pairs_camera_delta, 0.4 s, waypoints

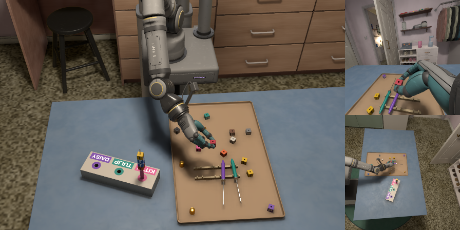R 113 81 1168, 79 52 32, -10 63 -77, 5, tips 13 27 104, 13 51 105, 6 37 55. Base. Camera 1852, 0 -70 -71

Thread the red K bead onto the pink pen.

position x=-106 y=-9 z=-54 rotation rx=+2.0 ry=+0.7 rz=+3.4 grip=-5 thumb thumb_x=+0 thumb_y=+6 thumb_z=-2 index index_x=+0 index_y=-5 index_z=-2 middle middle_x=+0 middle_y=+0 middle_z=+0 | base forward=+0 left=+0 turn_left=+0.0
